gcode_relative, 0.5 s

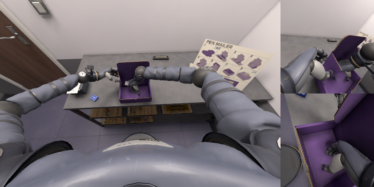R 478 6 827, -38 -21 -90, 68 60 -42, 39, tips 15 19 124, 21 73 125, 4 73 125, -13 76 122, -28 78 109. L 539 118 949, -20 -82 -53, -97 23 0, 42, tips 14 -20 124, 21 -77 125, 4 -78 125, -13 -77 122, -27 -79 110. Base. Head -3 60. Camera 114 -4 1459, 50 -3 -87, -5 -100 0

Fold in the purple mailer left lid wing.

T1 G91 G1 X0.0 Y0.0 Z0.0 A0.0 B0.0 C0.0 S49.3
T1 M100 (index) 0.0 1.9 0.2
T1 M100 (middle) 0.1 1.3 0.0
T1 M100 (ring) 1.0 0.5 -0.2
T1 M100 (little) 0.5 -0.4 0.0
T2 G91 G1 X4.4 Y-14.5 Z-0.4 A-0.9 B-0.1 C3.0 S11.3
T2 M100 (thumb) 0.3 -10.7 -2.1
T2 M100 (index) -0.2 12.4 -2.2
T2 M100 (middle) 0.0 8.7 -1.6
T2 M100 (ring) 0.0 8.0 0.0
T2 M100 (little) 0.0 7.5 0.0
